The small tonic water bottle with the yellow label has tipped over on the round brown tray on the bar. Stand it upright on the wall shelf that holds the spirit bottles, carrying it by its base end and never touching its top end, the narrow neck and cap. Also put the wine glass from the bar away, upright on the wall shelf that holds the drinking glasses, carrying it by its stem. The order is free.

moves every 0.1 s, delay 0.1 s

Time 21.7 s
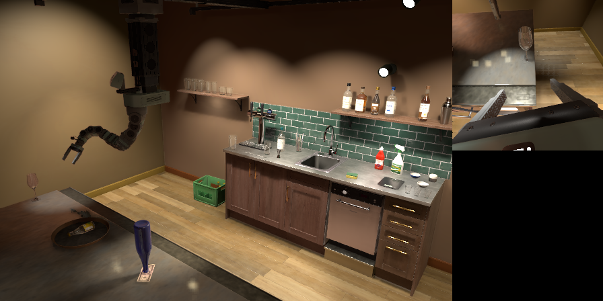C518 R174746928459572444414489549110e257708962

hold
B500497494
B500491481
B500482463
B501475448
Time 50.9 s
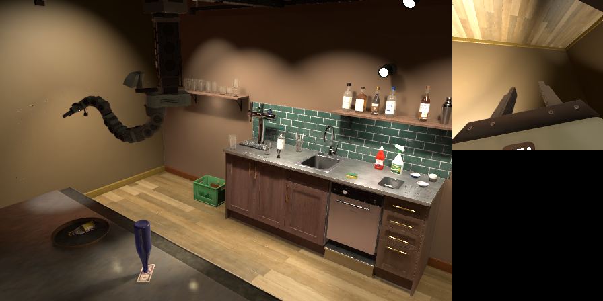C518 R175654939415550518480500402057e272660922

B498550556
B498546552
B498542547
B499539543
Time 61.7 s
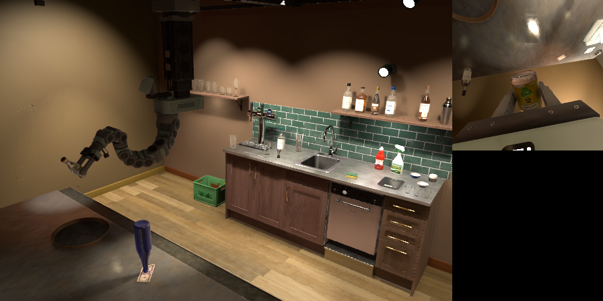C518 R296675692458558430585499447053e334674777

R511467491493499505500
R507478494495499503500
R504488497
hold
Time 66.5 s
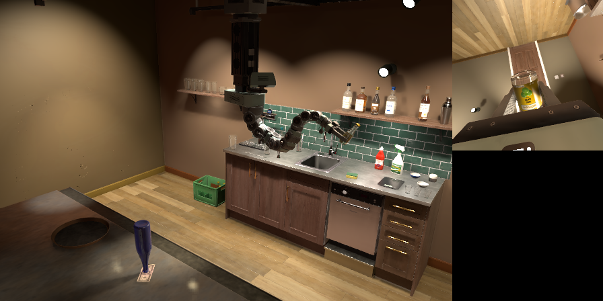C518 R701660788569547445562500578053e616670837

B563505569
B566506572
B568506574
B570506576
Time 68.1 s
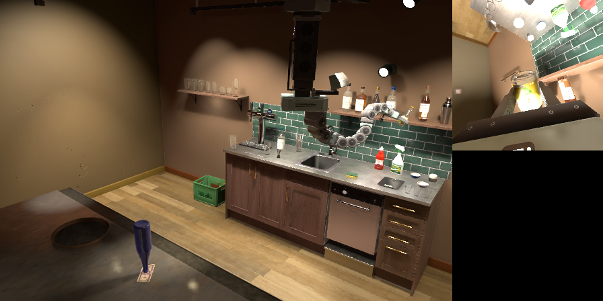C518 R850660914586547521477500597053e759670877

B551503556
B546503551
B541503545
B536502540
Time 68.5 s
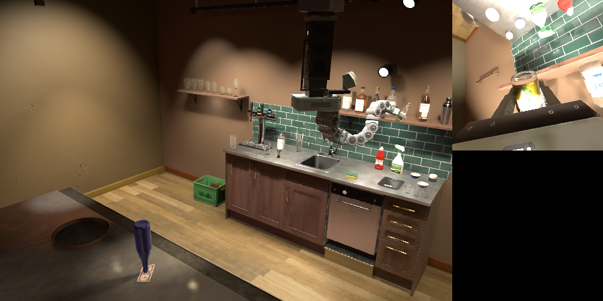C518 R862659949581547535461500592053e779670898

B531502534
B526501528
B520501521
B514500515
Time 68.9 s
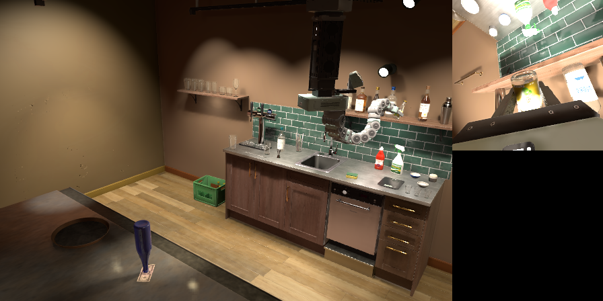C518 R866659971577547542452500588053e789670913

B508500509
hold
hold
hold
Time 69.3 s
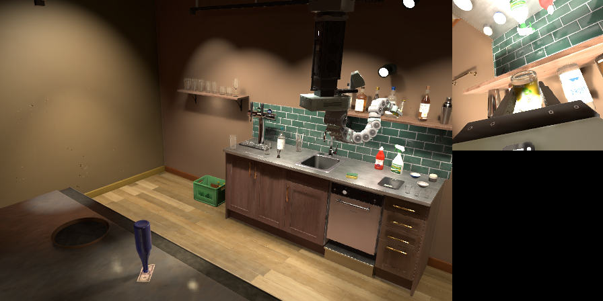C518 R867660975576547544450500587053e792670918

hold
R504499503502499498500
R508499508503499495500
R514499513505498492500
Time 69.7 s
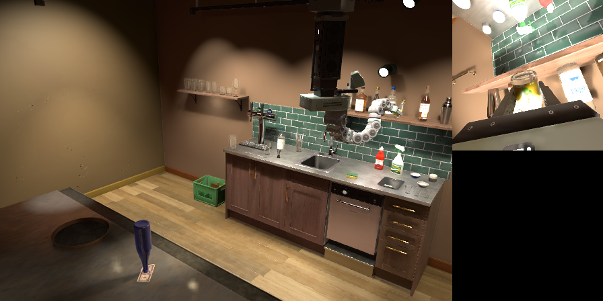C518 R868659976577545546449499586053e792670917

R518499518507497489500
R523498520509496487500
R525498522510495486500
R526498523511495485500
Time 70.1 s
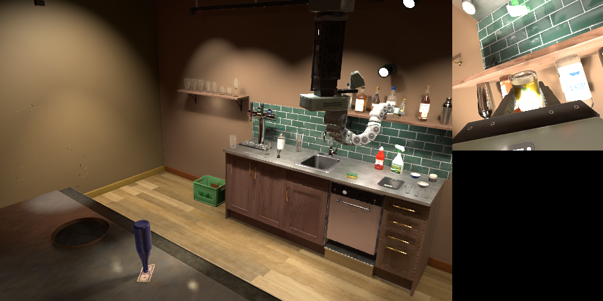C518 R876659984580528553445499584053e792679918

R525499523511496485500
R525500523511496485500
R525501522510496485500
R522506520508497488500
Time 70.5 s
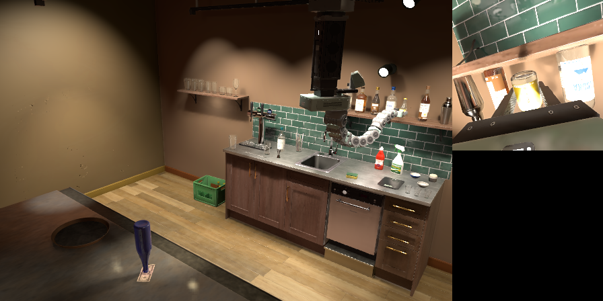C518 R887659994579503561439499579053e793690922

R519512516505499492500
R514513511503500496500
R508511507
R504508504
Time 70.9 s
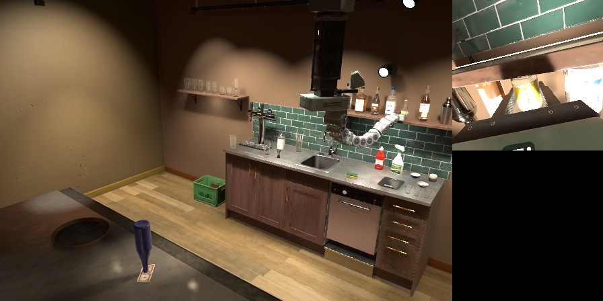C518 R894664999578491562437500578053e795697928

hold
hold
hold
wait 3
R501501500
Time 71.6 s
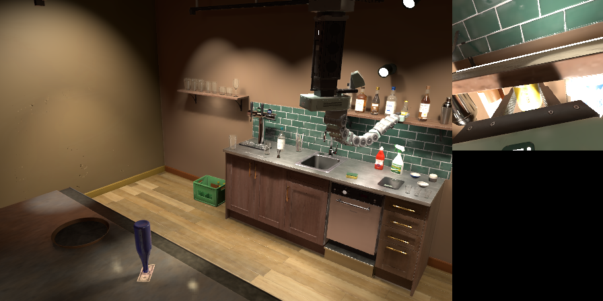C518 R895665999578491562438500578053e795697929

R501503500
R500504500
R500503500
R500505500
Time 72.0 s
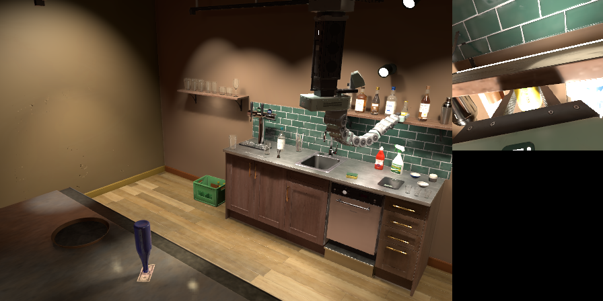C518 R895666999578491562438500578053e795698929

R500500500
hold
hold
hold
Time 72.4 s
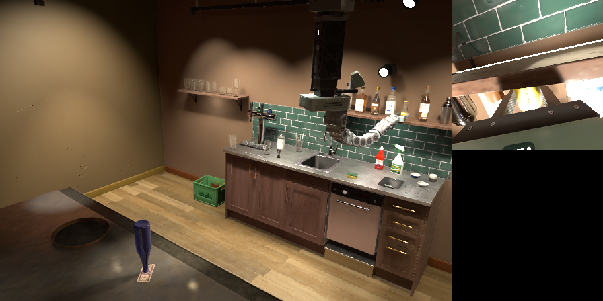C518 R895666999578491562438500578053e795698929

hold
hold
R500500500500500500519
hold
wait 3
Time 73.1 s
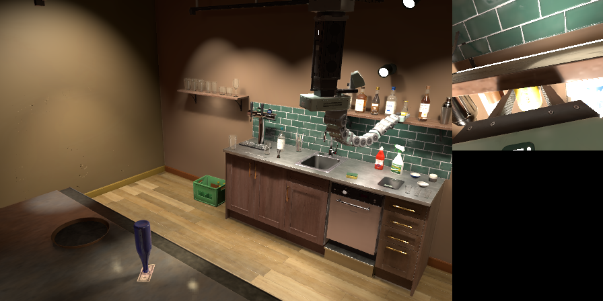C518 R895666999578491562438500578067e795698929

hold
R499500499500500500512
R494500496
R488499491
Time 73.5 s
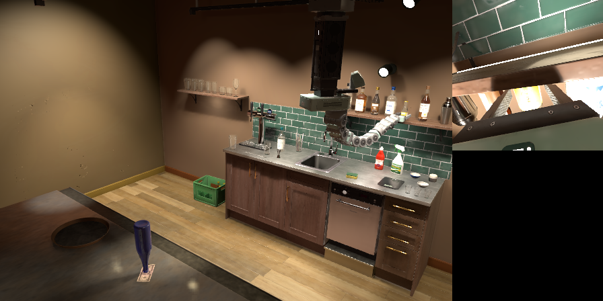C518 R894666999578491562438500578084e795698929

R482499484
R476496479
R470497475
R467496474500499500500
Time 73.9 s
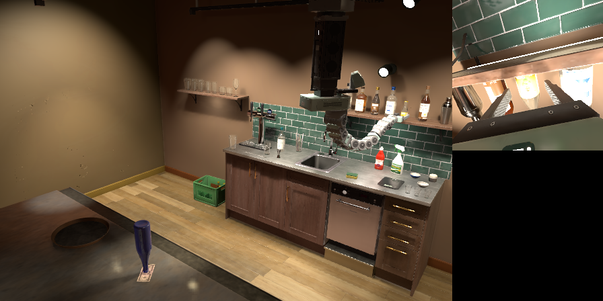C518 R886665993578491562438500578084e792702921

R470497475
R475497480
R482499485
R488499490
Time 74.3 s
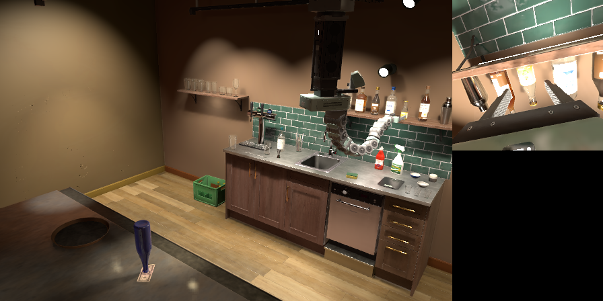C518 R873664983578492562437500578084e787707909

R495498495
hold
R500499500
hold
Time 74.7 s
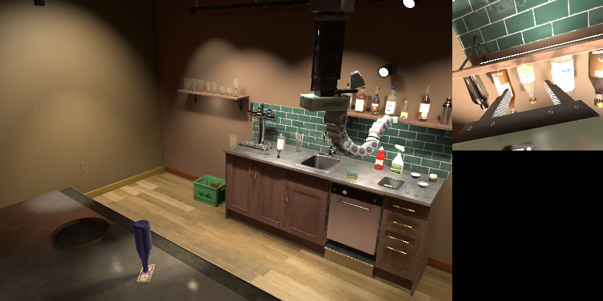C518 R871664982578491563437500578084e786708906

hold
hold
hold
hold
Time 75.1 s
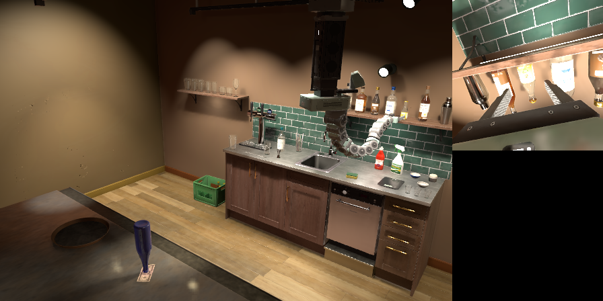C518 R871664982577491563437500578084e786708906

hold
hold
hold
hold
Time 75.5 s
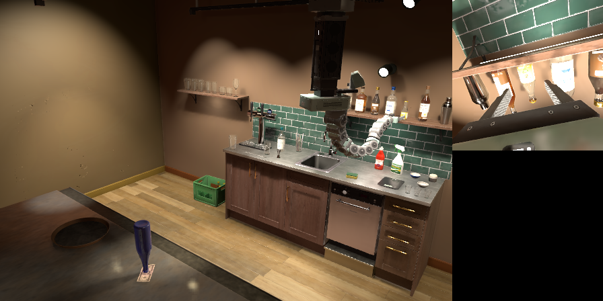C518 R871664982577491563437500578084e786708906

done
